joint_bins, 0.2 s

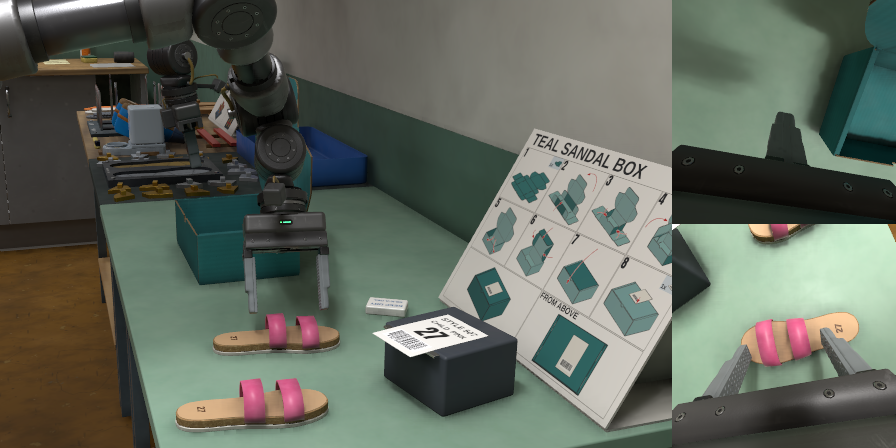R joints 106 12 -138 94 -74 13 87, 516 -305 58, -11 -46 -88, -97 24 0, 85. L joints 109 42 -113 107 -71 2 -31, 546 301 136, 17 -2 -98, -9 -100 0, 0. Torso joints 695. Base. Camera 151 -1279 463, 39 88 -27, 91 -40 1

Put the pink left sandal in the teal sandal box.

122 129 121 127 136 122 129 197 128 129 128 129 128 128 128 1 128 128 128 128
